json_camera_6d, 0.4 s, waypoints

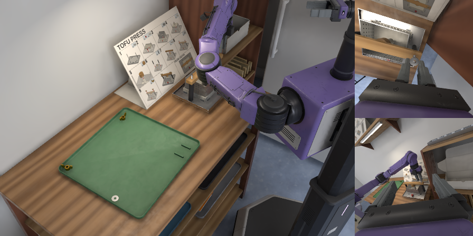R 529 -431 1409, -99 -5 15, 16 -55 82, 94. L 191 -311 1579, -1 71 70, 51 -60 62, 23. Base. Camera 1055, 0 -71 -70
{"right": {"position": [0.529, -0.431, 1.409], "rotation": [-0.040, -0.831, -0.555, 0.156, -0.554, 0.818], "gripper": 0.094}, "left": {"position": [0.191, -0.311, 1.579], "rotation": [-0.858, -0.365, 0.361, 0.513, -0.599, 0.615], "gripper": 0.023}, "base": [0.000, 0.000, 0.000]}

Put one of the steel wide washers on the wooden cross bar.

{"right": {"position": [0.529, -0.430, 1.409], "rotation": [-0.040, -0.830, -0.556, 0.155, -0.555, 0.817], "gripper": 0.094}, "left": {"position": [0.190, -0.307, 1.584], "rotation": [-0.858, -0.365, 0.361, 0.514, -0.600, 0.613], "gripper": 0.019}, "base": [0.000, 0.000, 0.000]}
